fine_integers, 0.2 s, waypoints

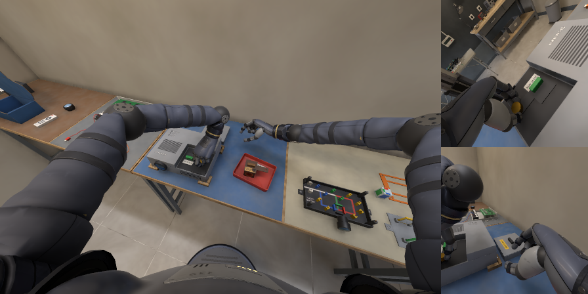R 618 -71 135, -7 71 -70, 83 43 36, 16, tips 15 25 125, 15 69 126, 7 43 74, -10 40 66, -21 39 60. L 499 112 82, -1 0 -100, 82 -58 -1, 17, tips 13 -31 124, 24 -63 125, 6 -62 125, -10 -43 55, -22 -42 51. Base. Head 4 50. Camera 127 5 631, 64 5 -77, 7 -100 0
61820,-7130,13506,-11737,-22843,-9083,1594,1507,2522,12469,1542,6887,12579,654,4344,7401,-979,3998,6589,-2104,3873,5967,49904,11167,8207,-27842,-14456,78,1677,1287,-3057,12397,2380,-6267,12530,562,-6201,12489,-1014,-4346,5542,-2206,-4200,5064,0,0,0,728,8765

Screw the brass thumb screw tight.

61813,-7070,13505,-11739,-22847,-9076,1603,1525,2540,12468,1529,6861,12577,650,4353,7420,-984,3994,6573,-2075,3867,5974,49900,11267,8169,-27744,-14715,-45,181,1487,-4557,11997,2246,-5696,12422,562,-5364,12102,-1046,-4288,5561,-2167,-4199,5065,7,0,0,734,8764
